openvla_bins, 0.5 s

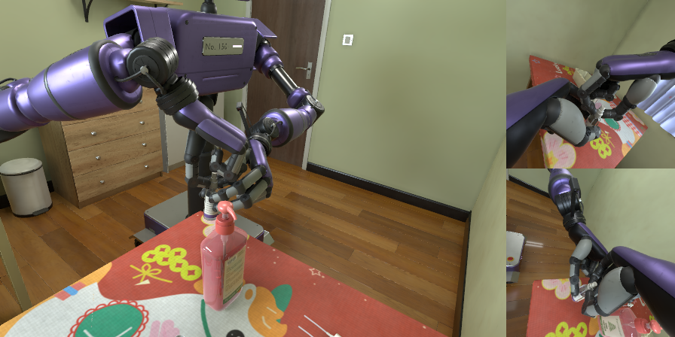R -103 50 777, -13 92 37, 95 1 32, 4, tips 27 61 195, 31 102 197, 11 79 110, -18 75 98, -39 73 89. L -106 74 793, -75 55 -36, -61 -37 71, 29, tips 26 -53 217, 42 -107 218, 11 -110 219, -18 -75 98, -39 -73 89. Camera 553, 6 -90 -42

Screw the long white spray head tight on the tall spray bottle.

128 128 128 128 128 128 16 122 110 133 125 145 133 128 128 128 128 128 128 127 128 129 128 128 128 128 128 128 22 128 128 128 128 128 128 128 128 128 128 128 128 128 128 128
